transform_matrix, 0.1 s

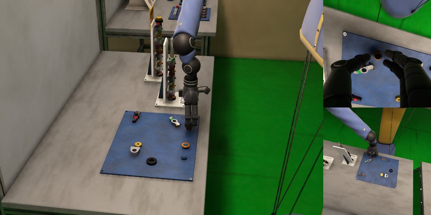R 563 -230 47, 0 0 -100, -8 100 0, 35, tips 0 -29 177, 15 28 178, -15 28 178. Base. Camera 667 1321 1022, 1 -86 -51, -100 -1 0
matrix: -0.997 -0.077 -0.003 0.563 -0.077 0.997 -0.001 -0.230 0.003 -0.001 -1.000 0.047; gripper: 0.035; thumb: 0.000 -0.029 0.177; index: 0.015 0.028 0.178; middle: -0.015 0.028 0.178
base: 0.000 0.000 0.000

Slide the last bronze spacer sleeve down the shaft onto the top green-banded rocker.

matrix: -0.997 -0.078 -0.001 0.564 -0.078 0.997 -0.001 -0.231 0.001 -0.001 -1.000 0.032; index: 0.015 0.028 0.179
